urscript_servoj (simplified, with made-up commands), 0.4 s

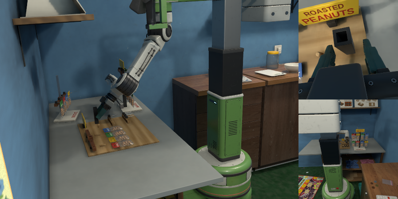R joints -38 53 119 118 0 -90 -93, 700 -174 860, 69 1 -72, 1 -100 -1, 57. Torso joints 548. Base. Camera 899 1550 1459, -29 -91 -29, -95 31 -6
servoj([-0.6604, 0.9191, 2.0733, 2.0651, -0.0057, -1.5663, -1.6280])
rq_move(101)
set_torso([0.548])
set_base([0.000, 0.000, 0.0000])

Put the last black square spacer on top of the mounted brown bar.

servoj([-0.6577, 0.9104, 2.0673, 2.0097, 0.0002, -1.5171, -1.6265])
rq_move(144)
set_base([0.000, 0.000, 0.0002])
